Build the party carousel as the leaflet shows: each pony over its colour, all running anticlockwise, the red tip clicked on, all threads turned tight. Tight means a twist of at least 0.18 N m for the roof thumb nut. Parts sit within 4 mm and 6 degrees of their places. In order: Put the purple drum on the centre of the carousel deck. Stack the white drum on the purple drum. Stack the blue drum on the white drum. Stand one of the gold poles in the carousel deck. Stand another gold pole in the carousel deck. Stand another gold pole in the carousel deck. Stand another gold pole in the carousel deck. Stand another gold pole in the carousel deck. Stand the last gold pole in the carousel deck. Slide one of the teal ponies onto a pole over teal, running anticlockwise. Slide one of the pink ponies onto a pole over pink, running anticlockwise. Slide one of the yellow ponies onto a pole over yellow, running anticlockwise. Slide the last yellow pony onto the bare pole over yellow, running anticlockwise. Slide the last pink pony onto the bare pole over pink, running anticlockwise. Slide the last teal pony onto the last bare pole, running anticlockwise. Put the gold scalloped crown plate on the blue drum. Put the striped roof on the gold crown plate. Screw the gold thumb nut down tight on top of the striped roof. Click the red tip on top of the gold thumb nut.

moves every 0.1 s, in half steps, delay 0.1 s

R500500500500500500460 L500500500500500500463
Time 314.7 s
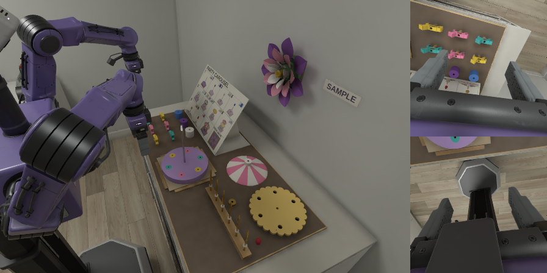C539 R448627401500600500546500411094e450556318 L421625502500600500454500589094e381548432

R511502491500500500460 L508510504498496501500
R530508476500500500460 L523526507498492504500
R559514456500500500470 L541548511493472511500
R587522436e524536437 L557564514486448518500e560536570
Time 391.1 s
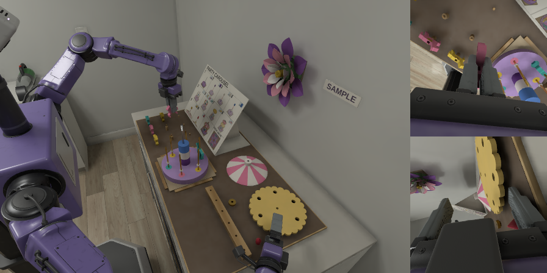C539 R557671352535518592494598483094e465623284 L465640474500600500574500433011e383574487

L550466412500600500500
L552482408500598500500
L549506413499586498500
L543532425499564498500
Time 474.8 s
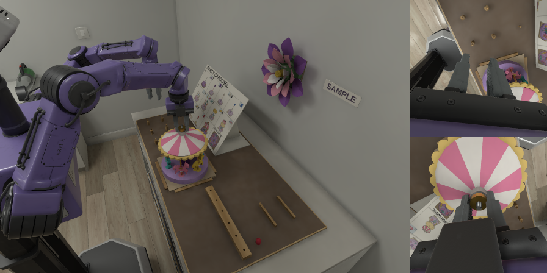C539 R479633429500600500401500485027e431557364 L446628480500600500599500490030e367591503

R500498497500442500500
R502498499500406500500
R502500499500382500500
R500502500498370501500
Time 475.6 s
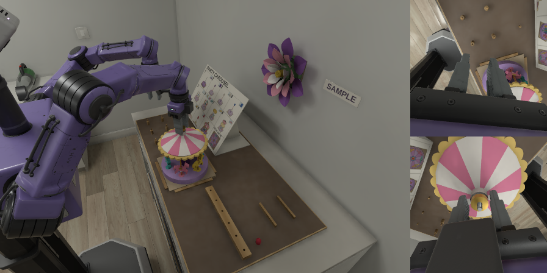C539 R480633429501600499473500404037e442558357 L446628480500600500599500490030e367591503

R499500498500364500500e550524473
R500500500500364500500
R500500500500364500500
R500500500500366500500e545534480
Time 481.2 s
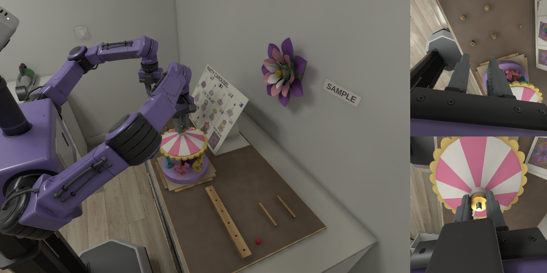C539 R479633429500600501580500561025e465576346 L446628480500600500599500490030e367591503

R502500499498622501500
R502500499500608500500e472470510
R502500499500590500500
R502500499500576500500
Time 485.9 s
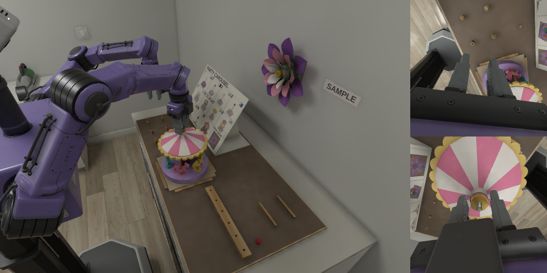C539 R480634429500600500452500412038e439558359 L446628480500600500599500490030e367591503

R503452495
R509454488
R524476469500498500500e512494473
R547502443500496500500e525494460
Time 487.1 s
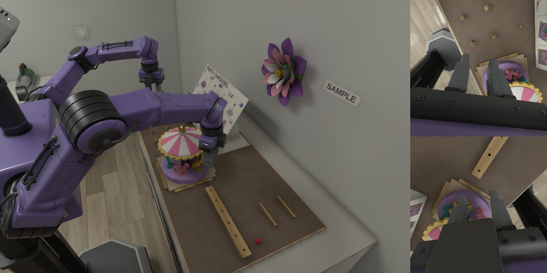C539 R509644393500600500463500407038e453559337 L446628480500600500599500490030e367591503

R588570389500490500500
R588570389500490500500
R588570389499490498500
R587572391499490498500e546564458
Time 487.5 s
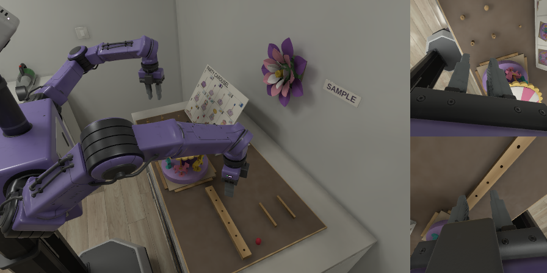C539 R525657373499600500468500405038e462567328 L446628480500600500599500490030e367591503

R584572393499492498500e543570461
R580570398499494498500e541572468
R570560414499496498500e534566481
R553546435e524554486
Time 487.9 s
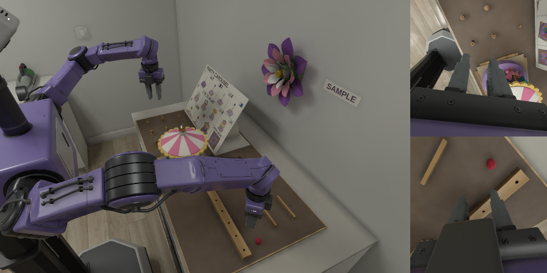C539 R540670354499600500473500404038e470579321 L446628480500600500599500490030e367591503

R535528460e514536492
R516512482e506516495
Re500502500
hold
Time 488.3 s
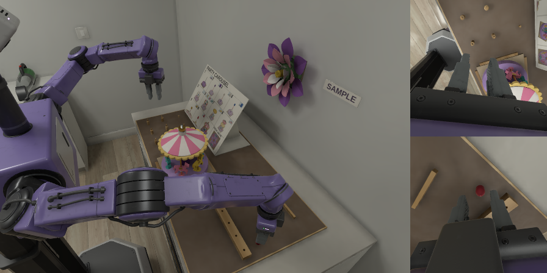C539 R546675346499600500474500403038e474587319 L446628480500600500599500490030e367591503

hold
hold
hold
R496518498500500500497
R495536497500502500497
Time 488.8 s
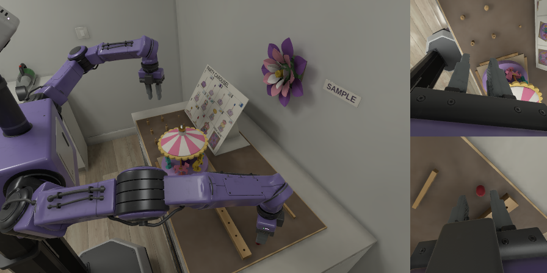C539 R546675347500600500474500403037e474587319 L446628480500600500599500490030e367591503

R495552497
R498552497
R499536498
hold
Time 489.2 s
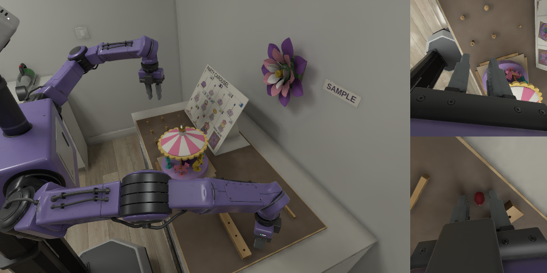C539 R545684346500600500473499404035e475590320 L446628480500600500599500490030e367591503

hold
hold
hold
R500500500502500499465
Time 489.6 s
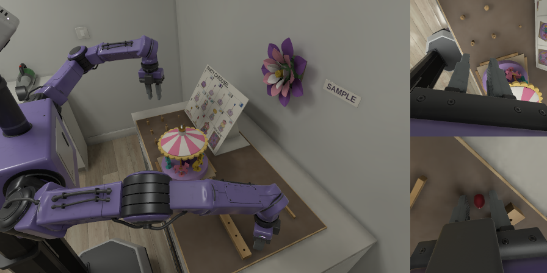C539 R545685346500600500473499404035e475591320 L446628480500600500599500490030e367591503

hold
hold
hold
R498496501
R498478501
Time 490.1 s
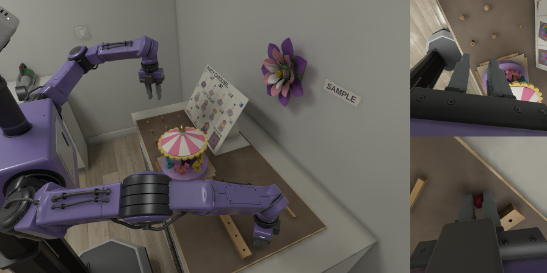C539 R545685346500600500473500404017e475591320 L446628480500600500599500490030e367591503

R497456505
R485430522498498501500
R466414544498494501500
R448410569498488501500e468434505
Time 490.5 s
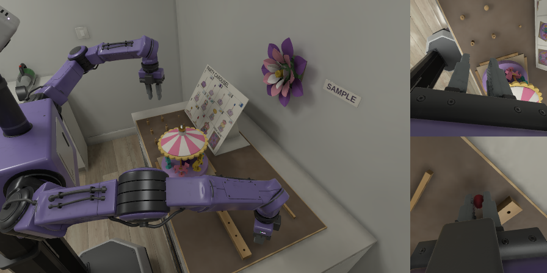C539 R544678347500600500473500404017e474587319 L446628480500600500599500490030e367591503

R434412585500484500500
R426418597500480500500
R421422600500478503500
R418428603500478503500
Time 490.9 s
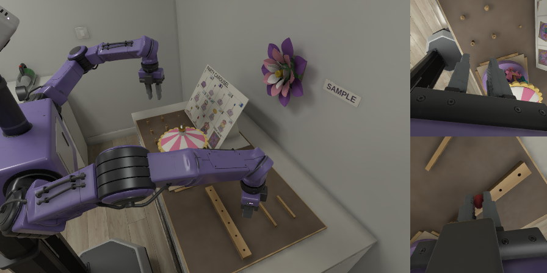C539 R534662361501600500482500402017e467574321 L446628480500600500599500490030e367591503

R419430604500478503500e465456533
R418432606500478503500e468464533
R417432604500478503500
R417434604500478500500
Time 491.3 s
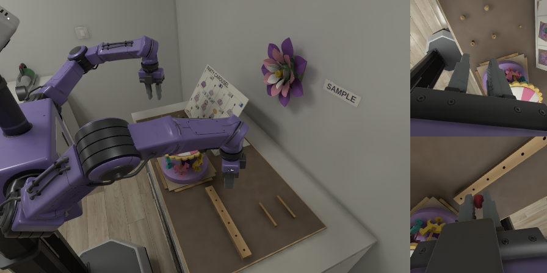C539 R519649380500600500496500400017e461565327 L446628480500600500599500490030e367591503

R417434604500478500500
R417436604500478500500
R415436605501478502500e470484549
R416440607501478502500e472490552
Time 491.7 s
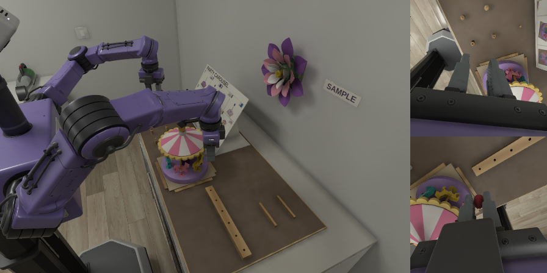C539 R504637399501600499509499400017e454559336 L446628480500600500599500490030e367591503

R418442606501478502500e473494557
R420452602501482502500e471496561
R423464594500488500500e471500561
R440482576500494500500
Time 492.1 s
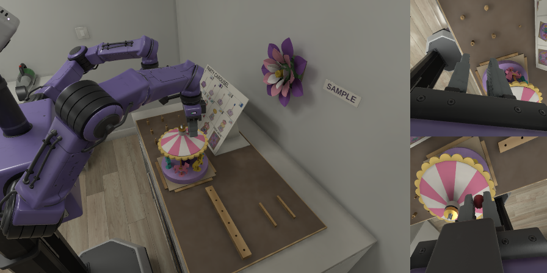C539 R489626418500600500523500403017e448558346 L446628480500600500599500490030e367591503

R457496555
R477502529
hold
hold
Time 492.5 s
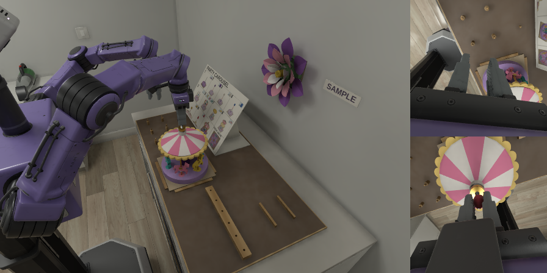C539 R480624429500600499525499403017e445558354 L446628480500600500599500490030e367591503

hold
hold
hold
hold
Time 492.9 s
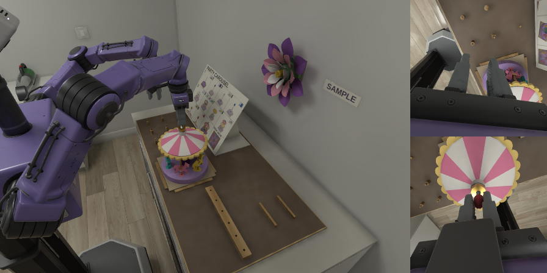C539 R479624429500600500525500403017e445558354 L446628480500600500599500490030e367591503

R500502500
R500506500
R500510500
R500512500
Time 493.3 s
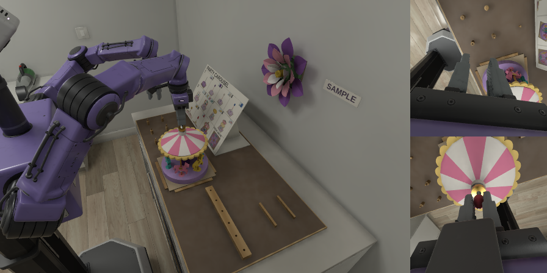C539 R480625429500600500525500403017e445558354 L446628480500600500599500490030e367591503

R500512500
R500512500
R500512500
R500510500
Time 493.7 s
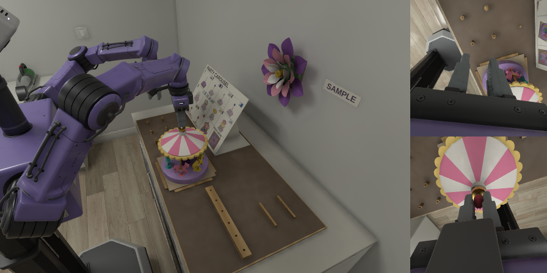C539 R480627429500600500525499403017e445559354 L446628480500600500599500490030e367591503

R500510500
R500510500
R500512500
R500516500
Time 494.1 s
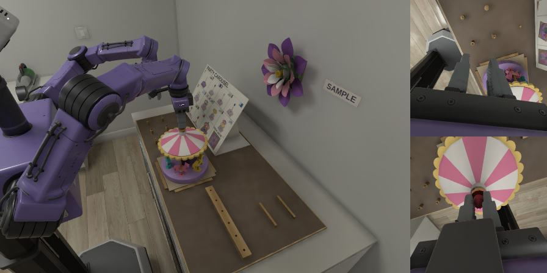C539 R480628429500600500525500403017e445559354 L446628480500600500599500490030e367591503

R500518500
R500518500
R501502502500500500500
hold
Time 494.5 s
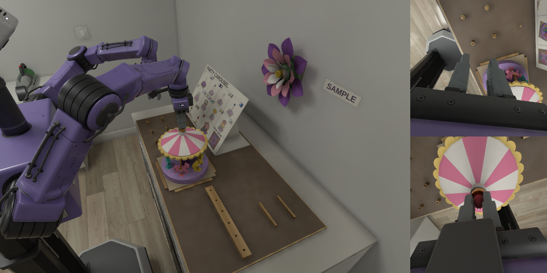C539 R480629429501600500525500403017e445559354 L445628480500600500599500490030e367591503

hold
R500502500500500500500
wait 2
R500498500
R500494500498500501500
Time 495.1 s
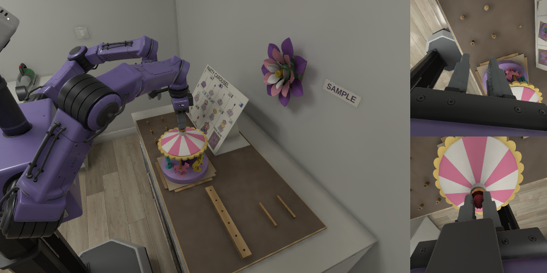C539 R480629429500600500525500403017e445559354 L446628480500600500599500490030e367591503

hold
hold
hold
R499498498
hold
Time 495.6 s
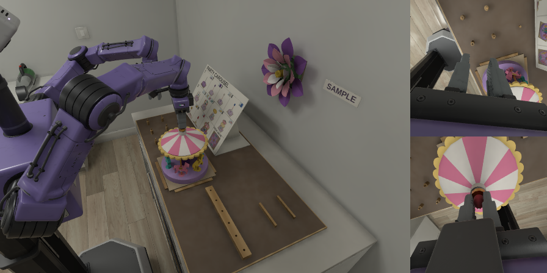C539 R480629429500600500525500403017e445559354 L446628480500600500599500490030e367591503

hold
R500498500
R500498500500500500519
hold
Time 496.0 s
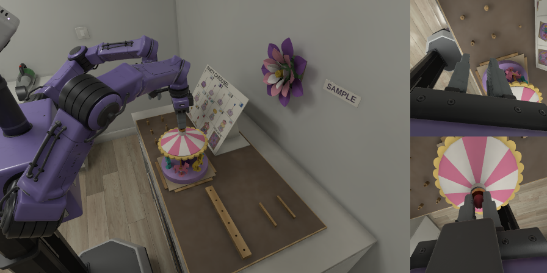C539 R480629429500600500525500403018e445559354 L446628480500600500599500490030e367591503

hold
hold
hold
R500484500
R500462500
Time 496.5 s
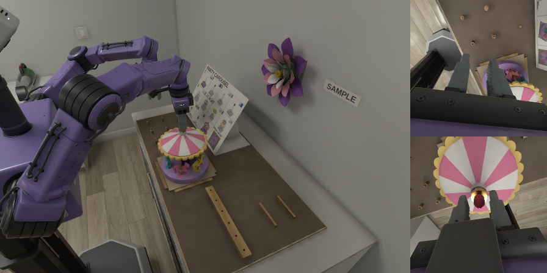C539 R480628429500600500525500403036e445559354 L446628480500600500599500490030e367591503

R499440498
R498432491
R495434468
R493444439
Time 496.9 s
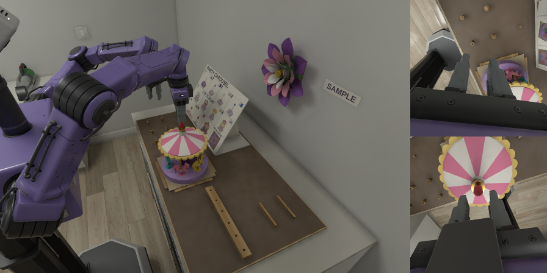C539 R479618429500600500525500403036e443557353 L446628480500600500599500490030e367591503

R491454408498500501500
R490462383e484464396
R487476377e483470388
R487490383e484480393
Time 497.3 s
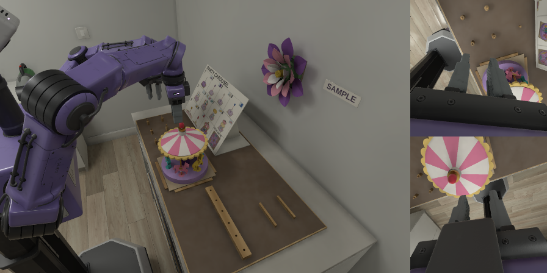C539 R478610412500600500525500403036e440551340 L446628480500600500599500490030e367591503

R489504409e495494413
R494512434e510506431
R496512462e513510459
Re509506483
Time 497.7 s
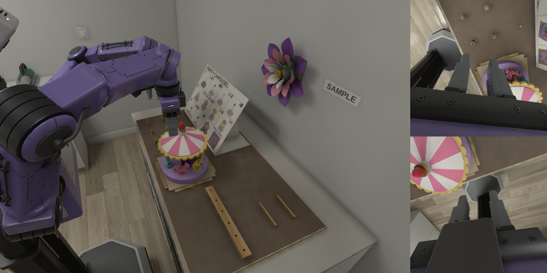C539 R476610396500600500525500403036e439549322 L446628480500600500599500490030e367591503

hold
hold
hold
hold
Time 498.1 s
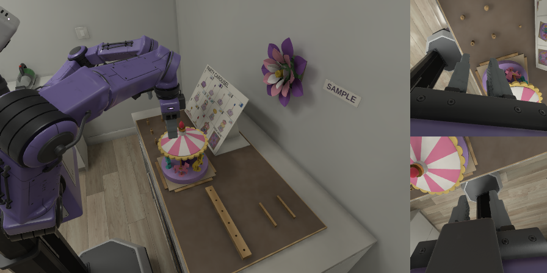C539 R476611395499600499525500403036e440550320 L446628480500600500599500490030e367591503

hold
hold
hold
R500500500
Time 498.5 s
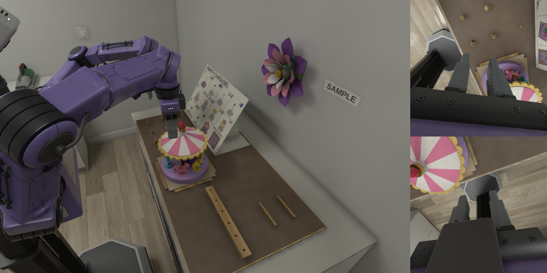C539 R476611395499600499525500403036e440550320 L446628480500600500599500490030e367591503

hold
hold
hold
hold
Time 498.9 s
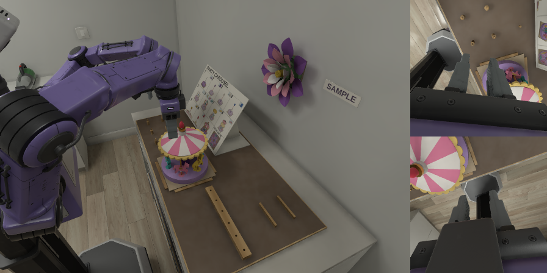C539 R476611395499600499525500403036e440550320 L446628480500600500599500490030e367591503

done
